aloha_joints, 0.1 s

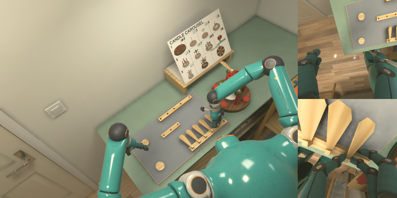R joints 116 44 -112 111 113 -60 121, 350 -90 49, -19 -6 -98, 69 -71 -9, 22, tips 0 -12 145, 12 41 146, -12 13 147. L joints 115 117 -76 121 -61 108 -58, 270 418 314, 1 1 -100, 0 -100 -1, 126, tips 0 75 145, 12 -74 147, -12 -74 147. Torso joints 477. Base. Camera -156 355 1286, 57 -10 -82, -37 -92 -14
[2.015, 2.048, -1.331, 2.106, -1.064, 1.890, -1.007, 1.00, 0.000, 0.075, 0.145, 0.012, -0.074, 0.147, -0.012, -0.074, 0.147, 2.016, 0.768, -1.963, 1.943, 1.972, -1.044, 2.107, 0.17, 0.000, -0.012, 0.145, 0.012, 0.041, 0.146, -0.012, 0.013, 0.147, 0.477, 0.000, 0.000, 0.000]

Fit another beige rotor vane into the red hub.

[2.015, 2.049, -1.331, 2.107, -1.064, 1.890, -1.007, 1.00, 0.000, 0.075, 0.145, 0.012, -0.074, 0.147, -0.012, -0.074, 0.147, 2.033, 0.783, -1.950, 1.950, 1.990, -1.064, 2.101, 0.15, 0.000, -0.011, 0.144, 0.012, 0.041, 0.146, -0.012, 0.010, 0.146, 0.477, 0.000, 0.000, 0.000]
